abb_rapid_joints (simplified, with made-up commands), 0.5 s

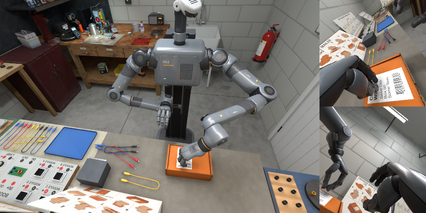R joints 23 45 -91 122 -81 -96 105, 382 -48 165, 91 1 -41, 41 -4 91, 47, tips 17 15 124, 26 78 125, 6 78 125, -15 79 121. L joints 44 58 -53 113 80 -50 -15, 537 70 105, 2 -7 -100, -34 94 -7, 1, tips 17 -39 123, 24 -56 124, 6 -56 125, -13 -57 121. Torso joints 721. Base. Camera 907 24 831, -70 -13 -70, -14 99 -4
T_ROB_R: MoveAbsJ [22.5,45.3,-91.3,122.0,-80.5,-96.3,105.5], v10, fine, tool0;
T_ROB_R: g_MoveTo 46.6;
T_ROB_R: Set_thumb [16.7,15.3,123.8];
T_ROB_R: Set_index [26.4,78.3,124.7];
T_ROB_R: Set_middle [5.6,78.3,124.7];
T_ROB_R: Set_ring [-15.4,78.7,120.8];
T_ROB_L: MoveAbsJ [44.3,58.4,-53.4,113.5,79.7,-49.6,-15.3], v10, fine, tool0;
T_ROB_L: g_MoveTo 1.2;
T_ROB_L: Set_thumb [17.0,-38.5,123.2];
T_ROB_L: Set_index [24.3,-55.9,124.4];
T_ROB_L: Set_middle [5.6,-56.5,124.5];
T_ROB_L: Set_ring [-13.5,-56.9,120.9];
Set_torso [720.6];
Set_base [0.0,0.0,0.0];

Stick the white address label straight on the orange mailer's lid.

T_ROB_R: MoveAbsJ [22.5,45.4,-91.2,122.0,-80.4,-96.2,105.6], v10, fine, tool0;
T_ROB_R: g_MoveTo 46.7;
T_ROB_R: Set_thumb [16.8,15.2,123.8];
T_ROB_R: Set_index [26.9,78.5,124.8];
T_ROB_R: Set_middle [5.6,78.5,124.6];
T_ROB_R: Set_ring [-15.9,79.0,120.9];
T_ROB_L: MoveAbsJ [43.8,57.8,-55.1,113.5,80.6,-51.2,-19.3], v60, fine, tool0;
T_ROB_L: g_MoveTo 26.1;
T_ROB_L: Set_thumb [17.0,-25.5,123.2];
T_ROB_L: Set_index [25.3,-67.9,124.4];
T_ROB_L: Set_middle [5.6,-68.5,124.5];
T_ROB_L: Set_ring [-14.8,-68.3,120.8];
